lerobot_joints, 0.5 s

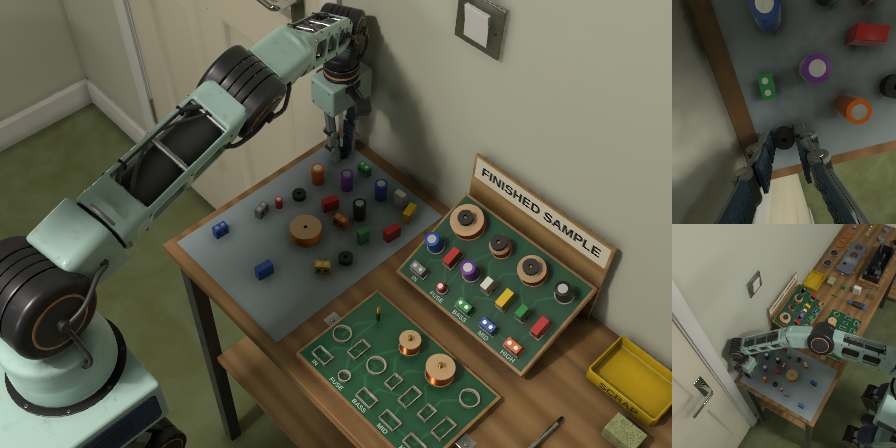R joints -8 78 27 43 -29 64 -62, 681 200 25, -1 0 -100, -100 1 1, 26. Torso joints 391. Base. Camera -57 -614 1131, 42 48 -77, 74 -67 -1
{"j1.pos": -7.7, "j2.pos": 77.7, "j3.pos": 26.5, "j4.pos": 42.6, "j5.pos": -28.8, "j6.pos": 64.4, "j7.pos": -62.3, "grip.pos": 18, "t1.pos": 391.2, "forward.pos": 0.0, "left.pos": 0.0, "turn_left.pos": 0.0}

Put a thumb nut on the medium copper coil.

{"j1.pos": -7.4, "j2.pos": 76.7, "j3.pos": 26.5, "j4.pos": 43.7, "j5.pos": -28.7, "j6.pos": 64.4, "j7.pos": -62.2, "grip.pos": 0, "t1.pos": 391.3, "forward.pos": -0.3, "left.pos": -0.2, "turn_left.pos": 0.0}
